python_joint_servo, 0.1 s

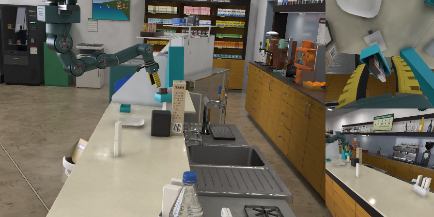R joints -101 33 55 20 -2 -88 14, -52 612 243, -3 35 -94, -100 4 5, 56. Torso joints 656. Base. Camera 2037 -567 679, -84 49 -24, 50 87 5
arm.servo_j([-1.769, 0.574, 0.957, 0.355, -0.040, -1.529, 0.239])
arm.gripper.move(0.056)
torso.move(0.656)
base.move(0.000, 0.000, 0.000)

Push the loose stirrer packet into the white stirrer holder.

arm.servo_j([-1.842, 0.389, 1.090, 0.444, -0.078, -1.580, 0.474])
arm.gripper.move(0.060)
